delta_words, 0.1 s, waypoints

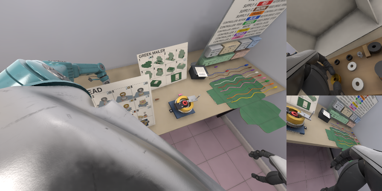R 451 476 -38, 0 100 0, 48 0 88, 57, tips 15 10 124, 24 82 125, 7 83 125. L -256 661 415, 0 100 0, -65 0 76, 10, tips 18 -29 107, 19 -63 108, 6 -44 67. Base. Head 39 58. Camera 675, 0 85 53, 100 0 0

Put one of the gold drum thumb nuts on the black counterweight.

R down 1 close 1t500499500i500500500m500500500 L up 4 tipaway 0 close 10t501491496i501509496m500500498 B500500500
